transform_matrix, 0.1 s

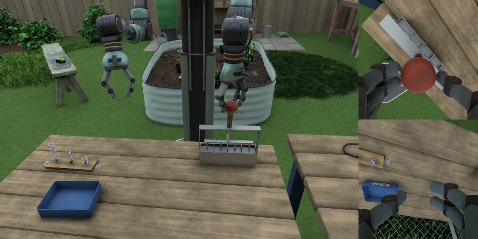R 586 -196 257, 31 13 -94, -39 92 0, 31, tips 0 -25 145, 12 24 146, -12 24 146. L 598 196 239, 0 0 -100, 77 -64 0, 49, tips 0 34 145, 12 -33 146, -12 -33 146. Base. Camera 1347 181 618, -84 -18 -50, -19 98 -4
right matrix: -0.868 -0.387 0.312 0.586 -0.363 0.922 0.134 -0.196 -0.339 0.003 -0.941 0.257; gripper: 0.031; thumb: 0.000 -0.025 0.145; index: 0.012 0.024 0.146; middle: -0.012 0.024 0.146
left matrix: 0.636 0.771 0.002 0.598 0.771 -0.636 0.001 0.196 0.002 0.001 -1.000 0.239; gripper: 0.049; thumb: 0.000 0.034 0.145; index: 0.012 -0.033 0.146; middle: -0.012 -0.033 0.146
base: 0.000 0.000 0.000

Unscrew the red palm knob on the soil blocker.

right matrix: -0.868 -0.387 0.312 0.586 -0.363 0.922 0.134 -0.196 -0.340 0.003 -0.941 0.257; gripper: 0.032
left matrix: 0.933 0.360 0.001 0.598 0.360 -0.933 0.000 0.196 0.001 0.000 -1.000 0.240; thumb: 0.000 0.033 0.145; index: 0.012 -0.032 0.146; middle: -0.012 -0.032 0.147
